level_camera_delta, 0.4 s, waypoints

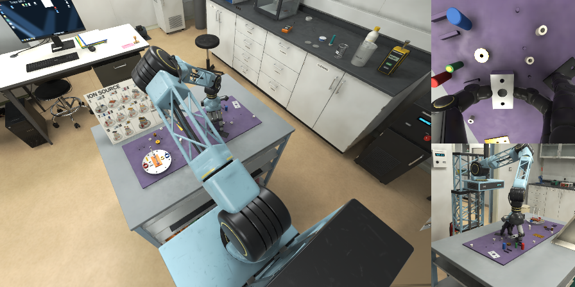R -20 887 873, 1 100 -1, 27 -1 -96, 34, tips 0 -31 158, 30 104 172, 0 26 160, -30 97 175. Base. Camera 913, 0 80 61, 100 0 0

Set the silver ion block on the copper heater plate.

R485455484501490501485t500516493i500495502m500476488r500497501 B500500500
